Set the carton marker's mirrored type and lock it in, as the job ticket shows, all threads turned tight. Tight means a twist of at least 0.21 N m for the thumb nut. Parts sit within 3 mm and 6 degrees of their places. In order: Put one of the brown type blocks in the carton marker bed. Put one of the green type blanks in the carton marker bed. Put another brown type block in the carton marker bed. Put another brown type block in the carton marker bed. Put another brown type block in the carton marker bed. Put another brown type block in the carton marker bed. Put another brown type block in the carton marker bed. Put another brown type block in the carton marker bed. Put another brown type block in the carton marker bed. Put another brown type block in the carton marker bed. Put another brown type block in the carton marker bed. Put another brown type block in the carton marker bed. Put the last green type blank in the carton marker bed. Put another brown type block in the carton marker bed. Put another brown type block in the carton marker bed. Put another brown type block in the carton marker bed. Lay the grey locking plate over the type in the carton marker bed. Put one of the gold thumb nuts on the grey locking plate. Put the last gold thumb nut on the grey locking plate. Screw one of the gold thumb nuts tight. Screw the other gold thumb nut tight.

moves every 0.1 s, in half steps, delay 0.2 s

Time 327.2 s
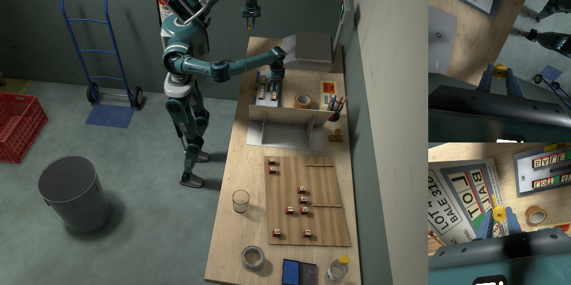C550 R570833618500600499513501599027e501777588 L549826751499600500400499495026e512789814

R496594567502466500500 L552574444498494500500
R494592567500466500500 L552574444500494500500e549516450
R496590565500466500500 L552574444500496498500e547514447
R497584561500468500500 L552574444500496498500
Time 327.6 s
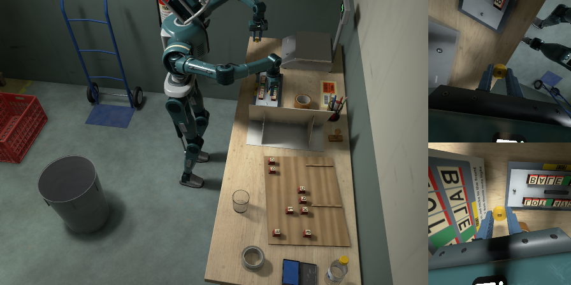C550 R569851631500600500491500600027e507784592 L559840741499600500400499492026e522792806

R497564546500476500500 L551576442500494498500
R498542532500484500500 L552572444500494498500
R498524517 L550570446500494498500
R500512506 L546562451
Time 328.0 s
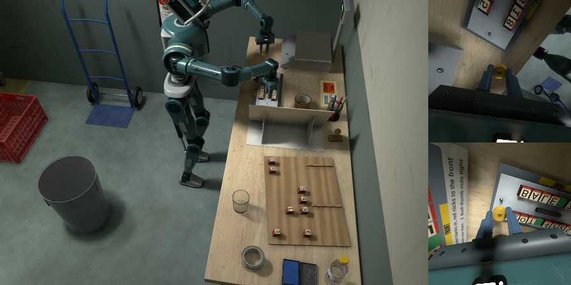C550 R569869644500600499469501595027e513792598 L571857728499600500401499488026e532796794

L535548460
L526532473500498500500
L513518486
L503510497
